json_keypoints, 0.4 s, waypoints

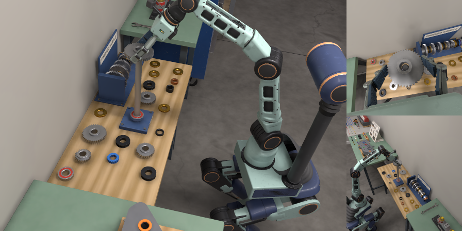R 562 -153 366, 56 -16 -81, -28 -96 0, 106. Base. Camera 639 1014 1136, -15 -72 -68, -99 12 9
{"arm": {"points": [494.5, -133.7, 463.0, 579.3, -92.4, 365.5, 544.3, -213.9, 365.6]}, "base": [0.0, 0.0, 0.000]}

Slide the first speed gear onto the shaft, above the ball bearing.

{"arm": {"points": [492.1, -133.5, 315.0, 575.9, -95.7, 217.5, 542.9, -210.2, 217.6]}, "base": [0.1, -0.1, 0.000]}
